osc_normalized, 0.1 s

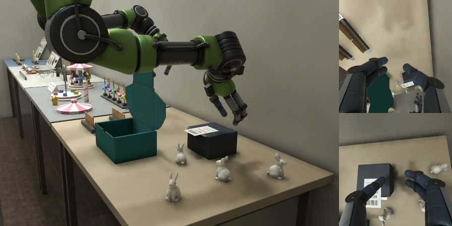R 530 -249 140, 50 0 -87, -16 -98 -9, 40, tips 0 -29 146, 12 28 146, -12 28 146. L 630 178 213, -9 -25 -96, 74 -67 11, 33, tips 0 25 145, 12 -25 146, -12 -25 146. Base. Camera -205 -792 382, 65 71 -25, 74 -67 0

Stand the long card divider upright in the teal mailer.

[0.000, 0.000, 0.000, 0.000, 0.000, 0.000, 0.37, 0.000, 0.000, 0.000, 0.000, 0.000, 0.000, 0.000, 0.000, 0.000, -0.085, 0.084, -0.082, -0.053, 0.053, 0.071, 0.73, 0.000, -0.067, -0.023, 0.000, 0.058, -0.014, 0.000, 0.058, -0.014, 0.000, 0.000, 0.000]
